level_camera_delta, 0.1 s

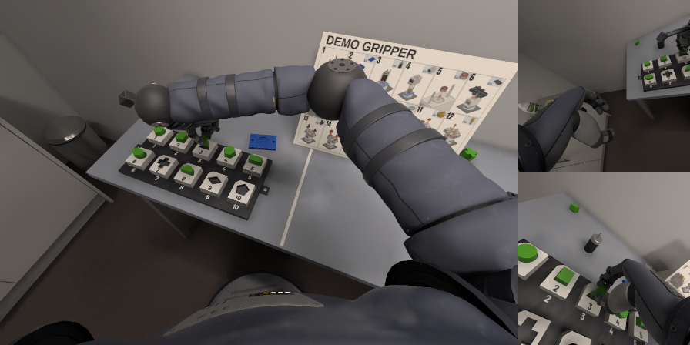R -157 440 404, 0 100 0, 36 0 93, 12, tips 15 34 124, 25 63 125, 6 61 125, -10 43 56, -22 42 51. L -499 198 145, 0 100 0, 15 0 -99, 37, tips 15 -21 124, 24 -73 126, 6 -73 126, -10 -41 66, -21 -39 60. Base. Camera 505, 0 84 55, 100 0 0

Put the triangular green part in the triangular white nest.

R500500499500500500488t501513496i498492498m500494498r500499500l501499501 L501500500500500500501t500501500r500500500l500500500 B500500500
